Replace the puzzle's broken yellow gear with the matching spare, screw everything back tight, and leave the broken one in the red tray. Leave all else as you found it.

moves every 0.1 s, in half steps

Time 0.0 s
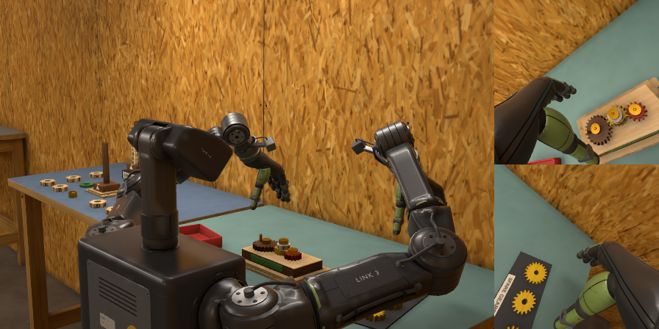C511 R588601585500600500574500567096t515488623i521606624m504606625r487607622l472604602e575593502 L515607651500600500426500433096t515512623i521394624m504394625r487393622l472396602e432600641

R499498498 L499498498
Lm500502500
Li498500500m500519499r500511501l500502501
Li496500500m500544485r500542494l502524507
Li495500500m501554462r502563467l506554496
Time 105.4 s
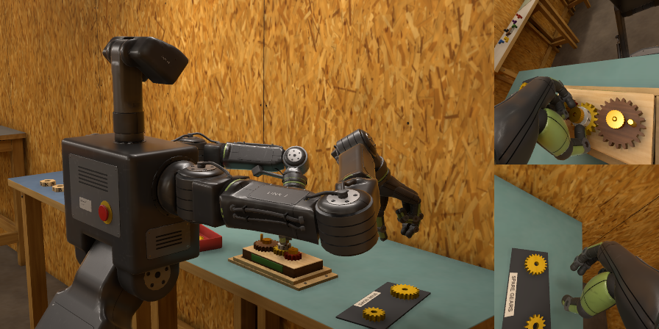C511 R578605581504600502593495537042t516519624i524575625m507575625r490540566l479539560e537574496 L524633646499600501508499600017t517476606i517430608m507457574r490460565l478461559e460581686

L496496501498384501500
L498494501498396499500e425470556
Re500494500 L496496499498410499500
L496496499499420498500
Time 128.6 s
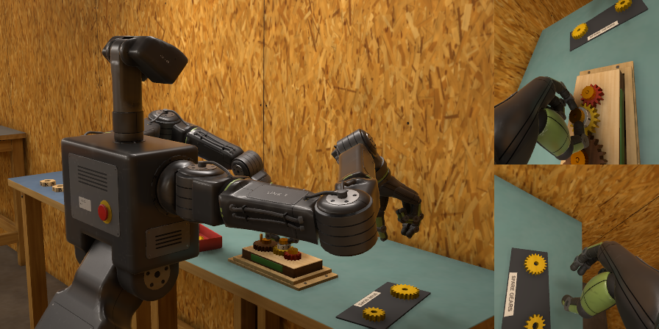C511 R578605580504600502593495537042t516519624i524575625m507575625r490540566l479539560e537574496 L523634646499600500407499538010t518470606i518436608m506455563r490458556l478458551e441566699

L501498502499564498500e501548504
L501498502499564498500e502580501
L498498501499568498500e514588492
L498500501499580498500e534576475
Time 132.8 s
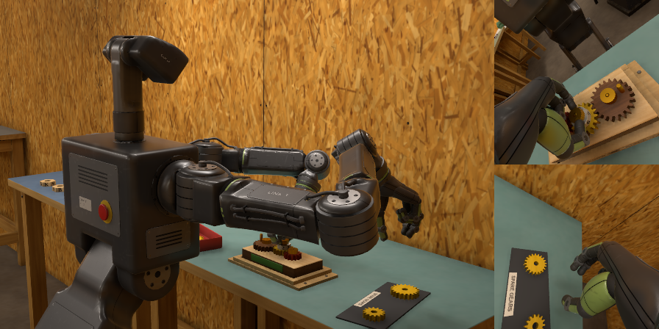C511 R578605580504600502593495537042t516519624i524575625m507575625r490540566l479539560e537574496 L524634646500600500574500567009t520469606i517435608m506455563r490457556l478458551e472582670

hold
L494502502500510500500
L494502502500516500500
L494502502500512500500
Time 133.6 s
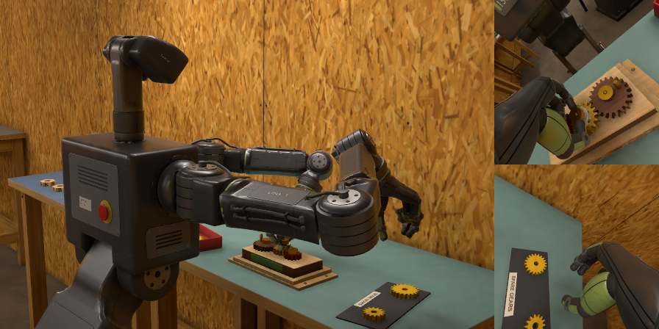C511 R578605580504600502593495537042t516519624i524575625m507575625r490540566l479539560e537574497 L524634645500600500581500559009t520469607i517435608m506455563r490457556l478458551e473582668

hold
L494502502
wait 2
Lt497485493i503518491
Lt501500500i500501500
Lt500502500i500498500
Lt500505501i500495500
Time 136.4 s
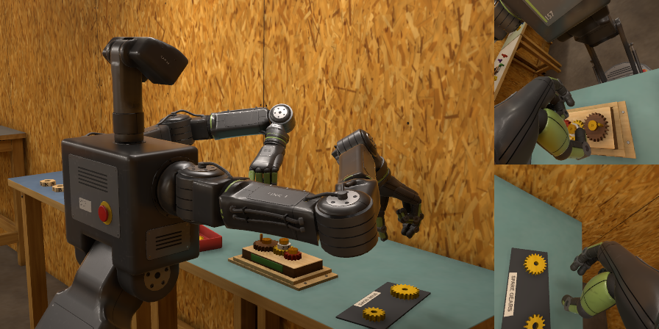C511 R578605580504600502593495537042t516519624i524575625m507575625r490540566l479539560e537575496 L509606663500600500546500589024t516480607i516427607m506456574r490459566l478461559e451567693

hold
hold
hold
hold
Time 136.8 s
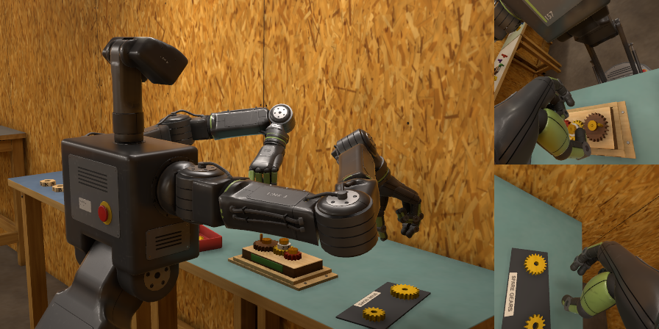C511 R578605580504600502593495537042t516519624i524575625m507575625r490540566l479539560e537575496 L509607663500600500546500589024t516480607i516427607m506456574r490459566l478461559e451568693

hold
hold
hold
hold
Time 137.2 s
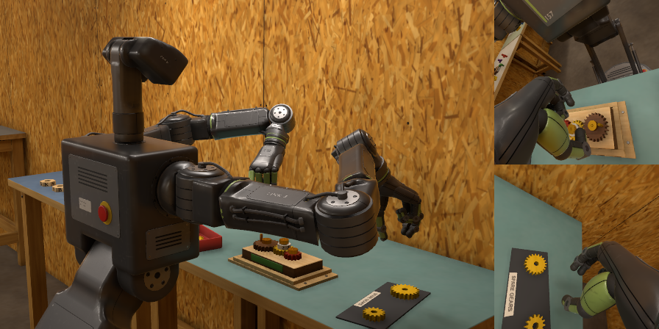C511 R578605580504600502593495537042t516519624i524575625m507575625r490540566l479539560e537575496 L509607663500600500546500589024t516480607i516427607m506456574r490459566l478461559e451568693

done
